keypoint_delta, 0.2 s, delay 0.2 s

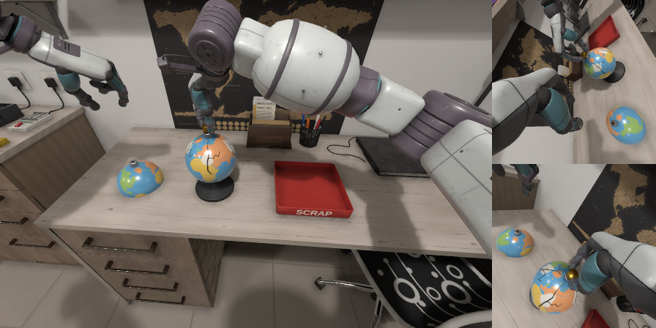R -112 272 517, 1 100 -1, -37 1 93, 9, tips 15 36 153, 30 76 155, 9 55 88. L -361 206 510, -16 90 40, -93 0 -36, 26, tips 21 -26 153, 22 -90 154, 9 -54 93. Base. Camera 526, 0 63 78, 100 0 0

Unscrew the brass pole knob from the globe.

R500501500497499509504499492t497520498i504482496m500500499 L500500500496500498504500502t500500500i500500500m500500500 B500500500
